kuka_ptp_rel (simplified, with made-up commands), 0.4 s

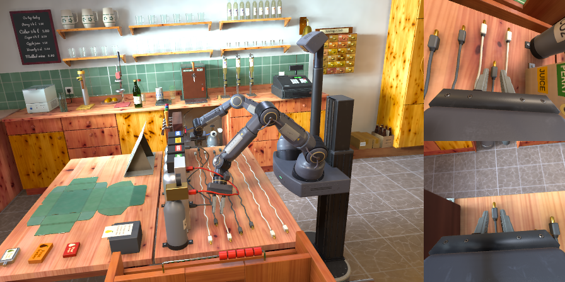R joints 20 56 -6 56 -57 57 95, 591 -559 56, 1 -57 -82, -100 -2 0, 25. L joints -4 48 -11 90 -71 49 144, 566 353 56, 20 57 -79, 97 2 26, 25. Torso joints 498. Base. Camera 687 1578 823, -9 -94 -33, -99 11 -5

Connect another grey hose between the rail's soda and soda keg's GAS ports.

R: PTP_REL {A1 0.28, A2 0.22, A3 0.24, A4 -0.72, A5 0.48, A6 0.32, A7 -0.46}
L: PTP_REL {A1 -0.03, A2 0.11, A3 -0.06, A4 -0.09, A5 0.02, A6 0.02, A7 0.24}
